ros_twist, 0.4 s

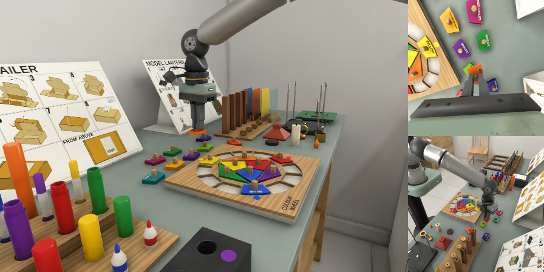R 678 -118 856, 1 0 -100, 96 -27 1, 11. Base. Camera 284 486 1040, 50 -81 -29, -85 -52 -3

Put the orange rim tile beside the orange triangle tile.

twist: {linear: {x: -0.231, y: 0.029, z: 0.002}, angular: {x: 0.01, y: 0.01, z: -1.25}}
gripper: {position: 0.000}
cmd_vel: {linear: {x: 0.000, y: 0.000}, angular: {z: 0.000}}
